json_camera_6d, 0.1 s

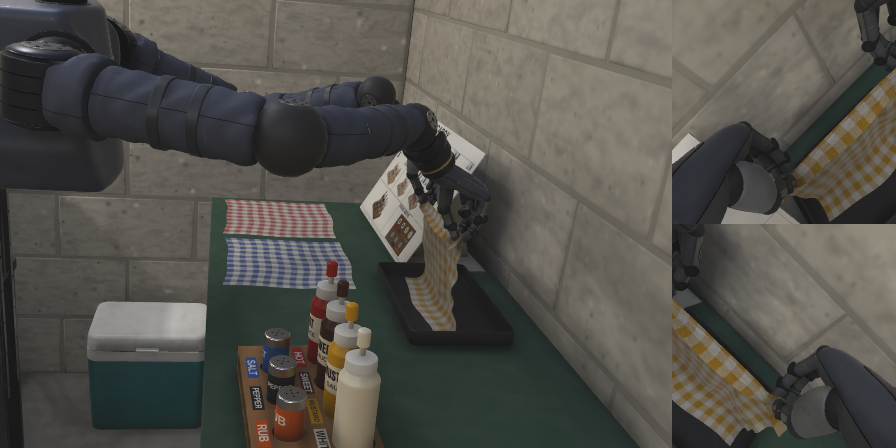R 207 17 1274, -3 94 35, 94 -9 33, 0, tips 16 44 122, 23 56 125, 6 56 124, -10 43 56, -22 42 51. L 175 -51 1462, -3 95 32, -100 -5 6, 0, tips 17 -45 122, 21 -59 125, 4 -57 125, -13 -54 121, -28 -56 109. Base. Camera 605, 9 -94 -33
{"right": {"position": [0.207, 0.017, 1.274], "rotation": [-0.342, -0.337, 0.877, 0.939, -0.091, 0.332], "gripper": 0.000, "thumb": [0.016, 0.044, 0.122], "index": [0.023, 0.056, 0.125], "middle": [0.006, 0.056, 0.124], "ring": [-0.010, 0.043, 0.056], "little": [-0.022, 0.042, 0.051]}, "left": {"position": [0.175, -0.051, 1.462], "rotation": [-0.076, 0.318, -0.945, -0.997, -0.052, 0.063], "gripper": 0.000, "thumb": [0.017, -0.045, 0.122], "index": [0.021, -0.059, 0.125], "middle": [0.004, -0.057, 0.125], "ring": [-0.013, -0.054, 0.121], "little": [-0.028, -0.056, 0.109]}, "base": [0.000, 0.000, 0.000]}

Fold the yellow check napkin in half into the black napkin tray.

{"right": {"position": [0.205, 0.017, 1.273], "rotation": [-0.342, -0.336, 0.878, 0.939, -0.089, 0.332], "gripper": 0.000, "thumb": [0.017, 0.056, 0.117], "index": [0.022, 0.049, 0.122], "middle": [0.006, 0.050, 0.121], "ring": [-0.010, 0.043, 0.056], "little": [-0.022, 0.042, 0.051]}, "left": {"position": [0.172, -0.052, 1.462], "rotation": [-0.075, 0.318, -0.945, -0.997, -0.054, 0.061], "gripper": 0.000, "thumb": [0.017, -0.059, 0.115], "index": [0.020, -0.049, 0.121], "middle": [0.004, -0.053, 0.123], "ring": [-0.013, -0.054, 0.121], "little": [-0.028, -0.056, 0.109]}, "base": [0.000, 0.000, 0.000]}
